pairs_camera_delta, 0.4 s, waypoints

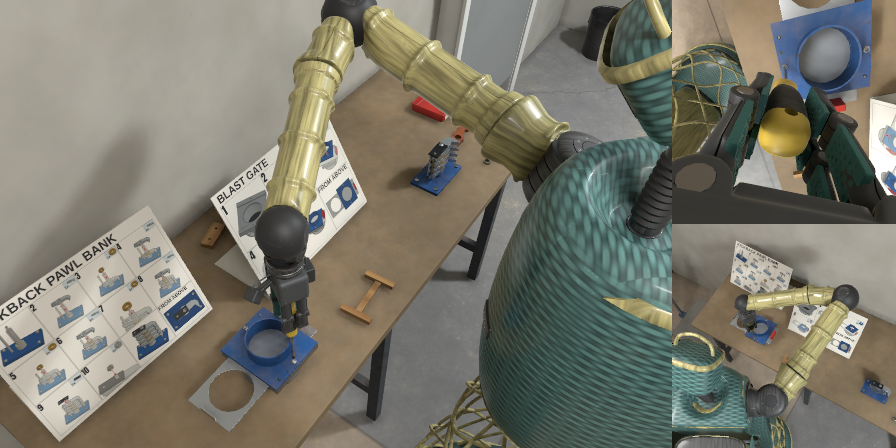R -87 171 1105, 0 68 73, -42 -66 62, 31. Base. Camera 2028, 0 -68 -74

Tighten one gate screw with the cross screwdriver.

position x=+0 y=+0 z=+0 rotation rx=+0.0 ry=-7.1 rz=-7.7 grip=-21 | base forward=+0 left=+0 turn_left=+0.0
